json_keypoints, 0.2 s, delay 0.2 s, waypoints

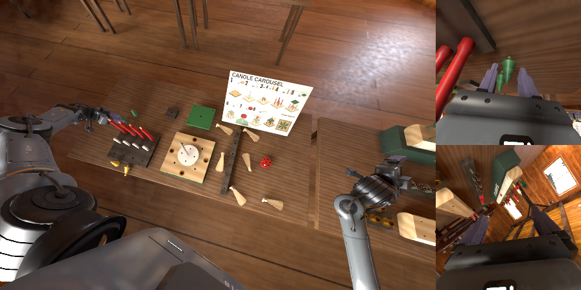R 619 -486 307, 73 -61 -31, 68 56 48, 94. L 316 789 54, 49 -13 -86, 26 97 0, 44. Base. Head 30 69. Camera 208 28 828, 31 18 -93, 50 -87 0
{"right": {"points": [532.1, -412.6, 343.8, 580.8, -518.1, 279.4, 657.9, -454.2, 333.8]}, "left": {"points": [257.7, 804.4, 157.6, 324.7, 819.4, 54.2, 308.1, 758.0, 54.2]}, "base": [0.0, 0.0, 0.000], "head": [0.524, 1.200]}

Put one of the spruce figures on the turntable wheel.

{"right": {"points": [531.4, -413.4, 343.9, 581.0, -518.5, 279.5, 657.6, -453.9, 334.0]}, "left": {"points": [264.6, 803.1, 146.4, 330.8, 817.8, 42.4, 314.3, 756.4, 42.6]}, "base": [-0.2, -0.6, 0.000]}
